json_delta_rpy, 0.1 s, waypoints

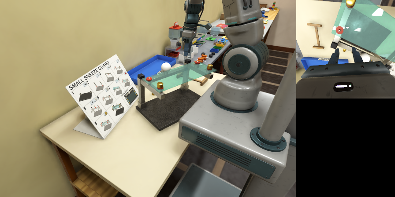R 378 -236 285, 4 -1 -100, -20 98 -2, 41. Base. Camera -33 638 630, 51 -65 -56, -80 -61 -2

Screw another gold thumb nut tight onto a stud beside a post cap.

{"arm": {"position": {"x": 75.6, "y": 1.1, "z": -54.9}, "rotation": {"roll": -0.4, "pitch": 0.6, "yaw": 25.8}}}
